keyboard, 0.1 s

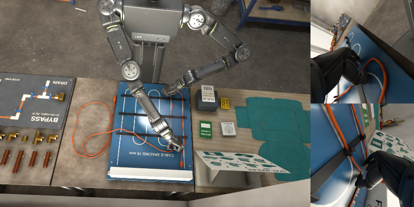R 199 1117 291, -2 82 -57, 100 0 -3, 14, tips 14 21 90, 14 59 91, 5 36 60, -8 34 53, -19 34 47. L 177 1120 641, -2 99 -17, 100 1 -3, 13, tips 14 -22 90, 14 -58 90, 5 -36 62, -8 -34 53, -18 -33 47. Base. Camera 1137, 8 89 46, 100 -9 0

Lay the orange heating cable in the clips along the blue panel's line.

R> a1 r1 s1 z5 thumb 0 1 0 index 0 -2 0 little 0 0 1 L> z6 thumb 0 -2 0 index 0 2 0 ring 0 0 1
